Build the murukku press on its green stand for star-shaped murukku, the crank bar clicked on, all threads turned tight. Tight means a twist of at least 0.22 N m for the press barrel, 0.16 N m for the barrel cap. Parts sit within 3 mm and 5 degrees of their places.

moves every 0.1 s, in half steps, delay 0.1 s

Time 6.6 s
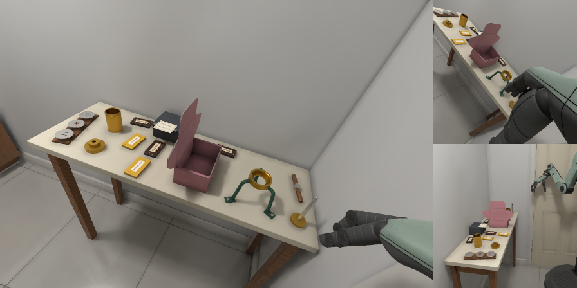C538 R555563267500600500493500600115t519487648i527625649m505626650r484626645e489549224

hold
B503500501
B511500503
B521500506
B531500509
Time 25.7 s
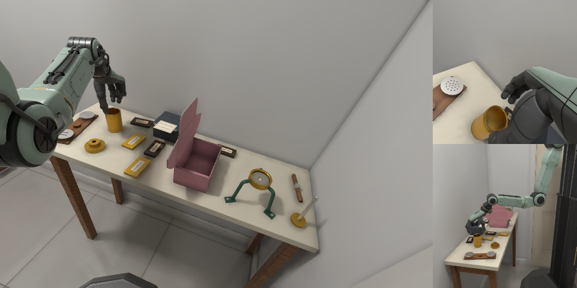C538 R413608425500600500502500600070t519512649i530600650m508601650r486549579e430555309

R502500499
hold
hold
R502508499
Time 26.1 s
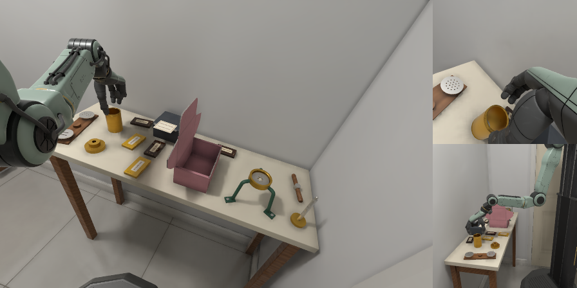C538 R413608425500600500502500600070t519512649i530600650m508601650r486549579e430555309

R503518497
R503528497
R502534499
R500530500
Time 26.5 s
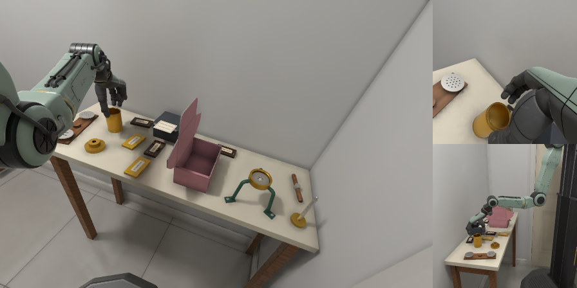C538 R414612424500600500502500600070t519512649i530600650m508601650r486549579e430556309

R500524500t500502500i500498500m500498500
R500518500t500505500i500495500m500495500
R500510500t500509500i500492500m500491500
R500504500t500511500i500490500m500489500
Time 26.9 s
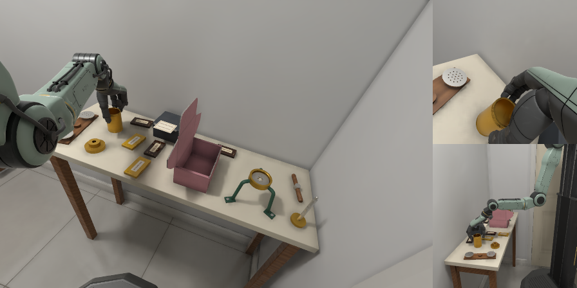C538 R414618424500600500502500600066t520513649i530598650m508599650r486549579e430556309

Rt500502500i500499500m500499500
Rt500507499i500497500m500498499r500500498
Rt501513498i500494499m500495498r500500496
Rt501516498i500492499m500493498
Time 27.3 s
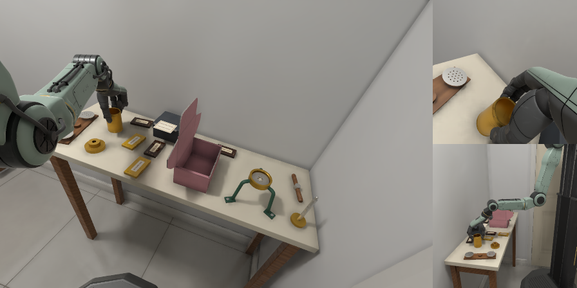C538 R414618424500600500502500600054t520519649i530593650m508593650r486549579e430556309

Rt501514498r500500497
Rt501516498i499490499m500491499r500500497
Rt501516497m500491498r500500497
Rr500501497
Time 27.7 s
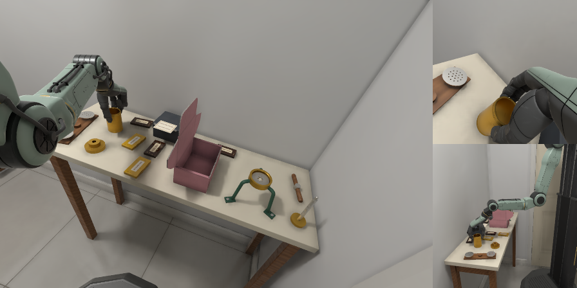C538 R414618424500600500502500600051t519521649i531591650m508591650r487549574e430556309

Rt501517497r500501497
hold
R499496498r500501497
R499492498
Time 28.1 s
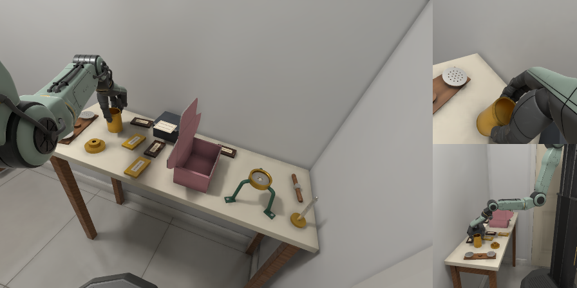C538 R414618424500600500502500600051t519521649i531591650m508591650r486550571e430556309

R500484500
R503472501t502517497r500501498
R505460498
R511446495
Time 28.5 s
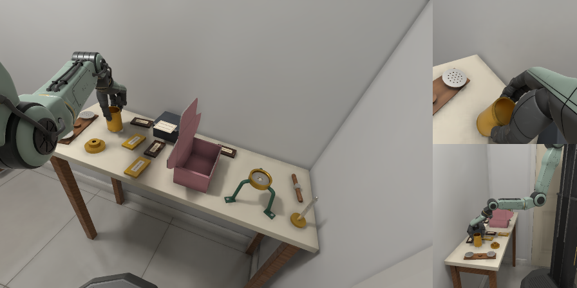C538 R414616424500600500502500600051t519521649i531591650m508591650r486551568e430556308

R526430488
R540418482
R557408472
R572402465500500500500m500494499
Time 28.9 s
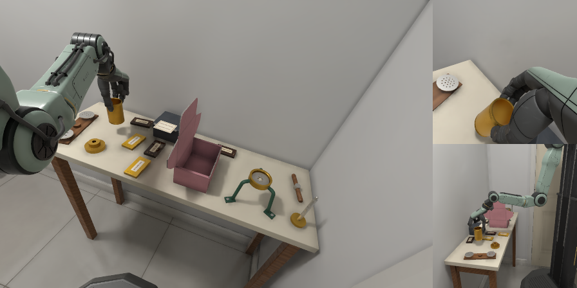C538 R419601422500600501502499600050t520521649i531591650m508589649r486551567e431556306

R581404461
R586404461500500500500
R589408460500500500500
R593412458
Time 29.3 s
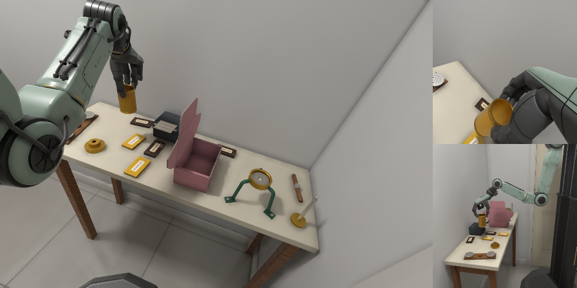C538 R437580413500600502502498600050t520521649i531592650m508589650r486551567e435557303

R596418459
R597420458499500498500
R601424456
R605430455
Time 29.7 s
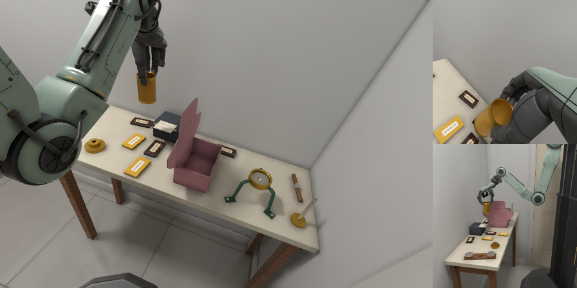C538 R457562404500600503502497600050t520521649i531592650m508589650r486551567e441556306

R611438454
R615446452
R617460449
R619476448
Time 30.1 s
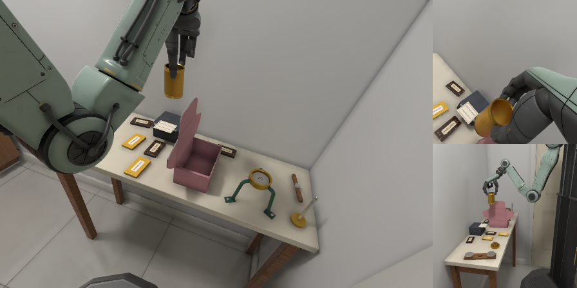C538 R481549394500600503501497600050t520521649i531592650m508589650r486551567e452553311

R618494446
R618512445
R612532443497502497500
R606546443
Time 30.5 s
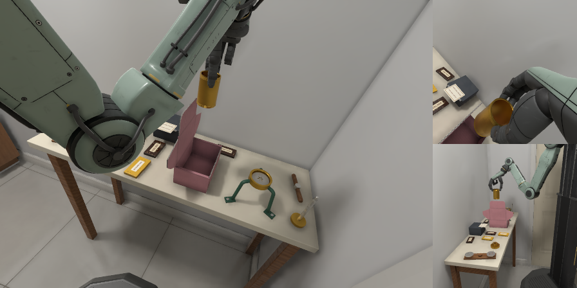C538 R508548382500600502501498600050t520521649i531592650m508589650r486551567e465550310

R601556446499500498500
R598564445
R594570446497500499500
R591572448
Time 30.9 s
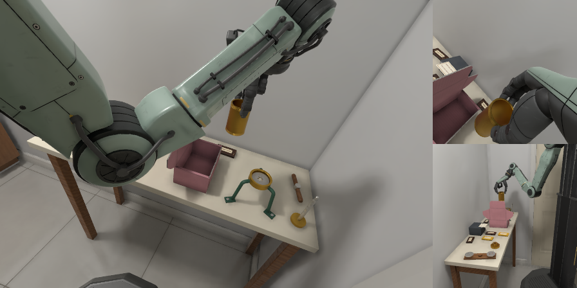C538 R531561369500600501502499600050t520521649i531592650m508589650r486551567e471549304

R581572450
R571566457
R553556467
R536544477
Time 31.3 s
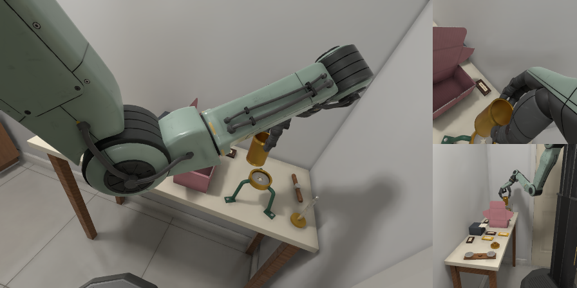C538 R549577358499600500501500600050t520521649i531592650m508589650r486551567e478547300

R520532486
R512524492
R505516496500500500500
R502510499
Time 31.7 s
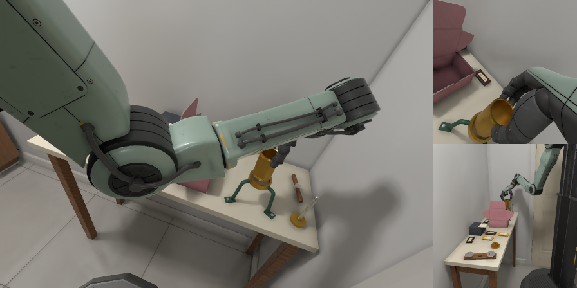C538 R555586354500600500502500600050t520521649i531592650m508589650r486551567e480546298

hold
hold
hold
Ri498489498m500495499
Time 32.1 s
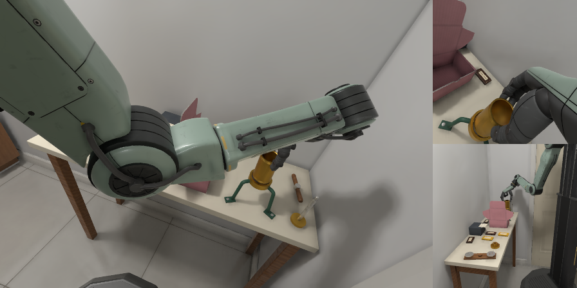C538 R556587354500600500501500600050t520521649i531592650m508589650r486551567e480546298

hold
hold
R500504500
R498510501
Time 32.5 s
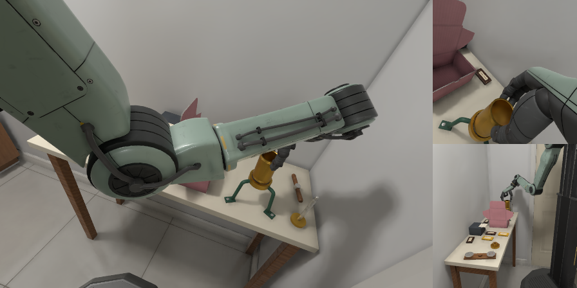C538 R556587354500600500502500600050t520521649i531592650m508590650r486551567e480546298

R498510501
R500508500500504500500
R498504501500522500500
R498504501498542501500
